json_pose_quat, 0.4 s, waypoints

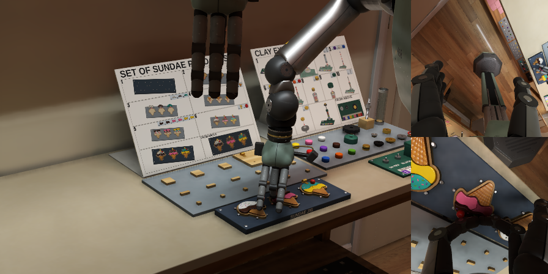R 300 -422 29, 1 5 -100, 19 98 5, 0, tips 0 -9 129, 23 97 134, 0 5 130, -23 97 133. L 448 186 507, 0 0 -100, 0 -100 0, 126, tips 0 76 145, 23 -74 147, 0 -74 147, -23 -74 147. Base. Camera 434 1120 765, 3 -93 -36, -100 -4 4
{"right": {"position": [0.300, -0.422, 0.029], "rotation": [0.002, 0.097, 0.995, 0.027], "gripper": 0.000, "thumb": [0.000, -0.009, 0.129], "index": [0.023, 0.097, 0.134], "middle": [0.000, 0.005, 0.130], "ring": [-0.023, 0.097, 0.133]}, "left": {"position": [0.448, 0.186, 0.507], "rotation": [0.000, -1.000, -0.001, 0.001], "gripper": 0.126, "thumb": [0.000, 0.076, 0.145], "index": [0.023, -0.074, 0.147], "middle": [0.000, -0.074, 0.147], "ring": [-0.023, -0.074, 0.147]}, "base": [0.000, 0.000, 0.000]}

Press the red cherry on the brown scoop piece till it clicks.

{"right": {"position": [0.300, -0.423, 0.034], "rotation": [0.002, 0.097, 0.995, 0.028], "thumb": [0.000, -0.008, 0.129], "index": [0.023, 0.098, 0.133], "middle": [0.000, 0.003, 0.130]}, "left": {"position": [0.449, 0.185, 0.507], "rotation": [0.000, -1.000, -0.001, 0.002]}}
